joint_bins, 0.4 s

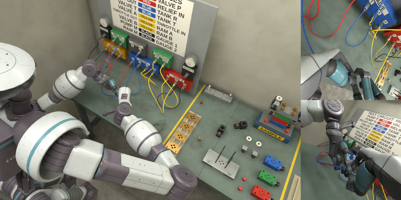R joints 62 57 -77 133 -11 -46 73, 581 -54 924, 46 26 -85, 73 42 53, 7, tips 25 38 133, 27 75 135, 9 56 79. L joints 35 19 -22 118 54 -92 107, 568 -34 925, -17 -94 -31, -45 -20 87, 1, tips 21 -42 152, 24 -72 154, 9 -55 79. Torso joints 500. Base. Camera -65 -650 2067, 50 32 -80, 56 -83 2

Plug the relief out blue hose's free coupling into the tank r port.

132 143 133 129 138 140 128 42 128 124 129 128 133 128 128 127 136 128 128 128 128 128 128 128 0 128 128 128 128 128 128 128 128 128 128 128 128 128
